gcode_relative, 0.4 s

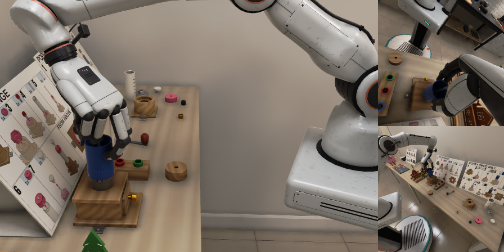R 578 311 183, 14 -2 -99, -99 5 -14, 52, tips 21 30 177, 34 104 178, 9 103 178, -15 61 79, -31 60 72. Base. Camera 105 914 606, 35 -82 -45, -91 -40 2

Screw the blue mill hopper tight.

G91 G1 X0.2 Y0.4 Z2.1 A0.2 B0.1 C-0.3 S38.5
M100 (thumb) -1.4 -14.2 3.2
M100 (index) 1.1 7.0 1.4
M100 (middle) 0.2 8.1 2.4
